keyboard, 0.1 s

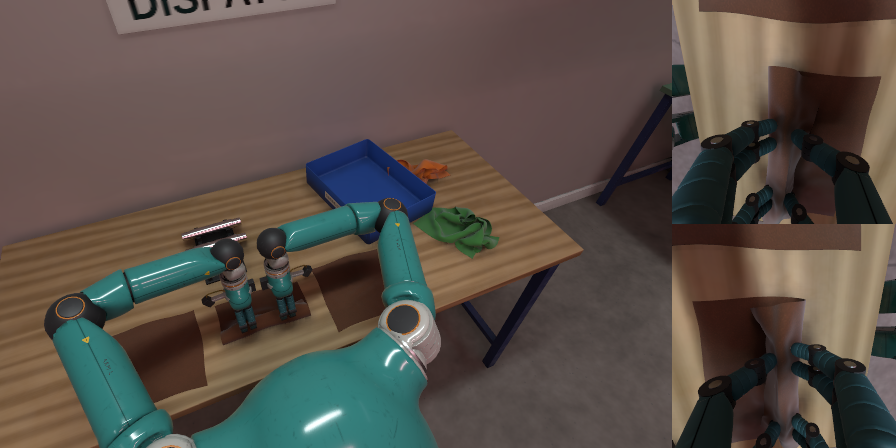R -126 936 588, 4 99 -10, 39 -11 -92, 15, tips 0 -17 146, 12 16 147, -12 15 146. L -221 934 551, 5 99 -10, -39 11 91, 15, tips 0 16 146, 12 -15 146, -12 -15 147. Base. Camera 977, 1 72 69, 100 -1 0

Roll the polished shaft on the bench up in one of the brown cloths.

R> f2 s1 i1 z2 thumb 0 -2 0 index 0 2 0 middle 0 3 0 L> f2 i1 j1 z3 thumb 0 3 0 index 0 -1 -1 middle 0 -2 0
